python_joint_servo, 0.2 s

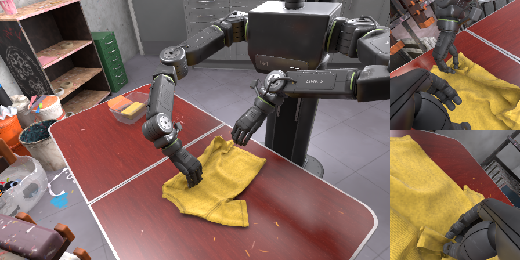R joints 81 23 -99 56 126 -59 -72, 598 -77 26, 0 0 -100, -1 100 0, 3, tips 13 33 104, 18 48 106, 3 49 105, -11 48 102, -25 53 93. L joints 95 34 -108 129 43 -61 101, 423 -4 103, -6 -25 -97, -97 26 0, 26, tips 12 -20 104, 18 -58 105, 4 -59 105, -10 -59 102, -23 -61 92. Torso joints 573. Base. Camera 987 290 619, -60 -52 -60, -59 80 -10
right.servo_j([1.407, 0.405, -1.722, 0.979, 2.197, -1.021, -1.255])
right.gripper.move(0.003)
right.move_thumb(0.013, 0.033, 0.104)
right.move_index(0.018, 0.048, 0.106)
right.move_middle(0.003, 0.049, 0.105)
right.move_ring(-0.011, 0.048, 0.102)
right.move_little(-0.025, 0.053, 0.093)
left.servo_j([1.662, 0.595, -1.893, 2.260, 0.753, -1.063, 1.768])
left.gripper.move(0.026)
left.move_thumb(0.012, -0.020, 0.104)
left.move_index(0.018, -0.058, 0.105)
left.move_middle(0.004, -0.059, 0.105)
left.move_ring(-0.010, -0.059, 0.102)
left.move_little(-0.023, -0.061, 0.092)
torso.move(0.573)
base.move(0.000, 0.000, 0.000)

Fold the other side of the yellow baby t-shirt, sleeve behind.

right.gripper.move(0.035)
right.move_thumb(0.012, 0.015, 0.104)
right.move_index(0.017, 0.063, 0.105)
right.move_middle(0.003, 0.061, 0.105)
right.move_ring(-0.011, 0.060, 0.102)
right.move_little(-0.023, 0.062, 0.092)
left.move_little(-0.023, -0.061, 0.091)
